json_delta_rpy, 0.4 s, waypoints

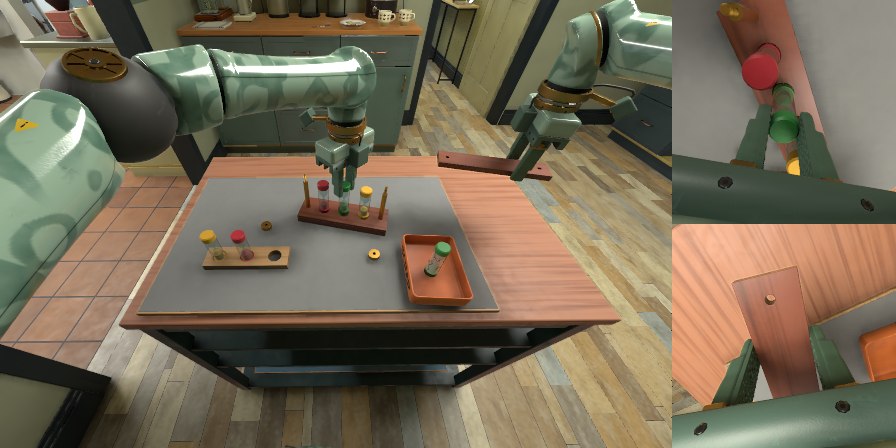R 654 -322 938, 0 0 -100, -99 15 0, 45. L 623 21 888, 0 0 -100, 75 -66 0, 25. Camera 207 6 1233, 66 5 -75, 8 -100 0

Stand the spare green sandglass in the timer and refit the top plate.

{"right": {"position": {"x": -0.8, "y": -0.5, "z": 0.5}, "rotation": {"roll": 0.1, "pitch": 0.1, "yaw": 0.0}, "grip": 0.37}, "left": {"position": {"x": -0.5, "y": -0.4, "z": -5.2}, "rotation": {"roll": 0.0, "pitch": -0.1, "yaw": -0.9}, "grip": 0.40}}
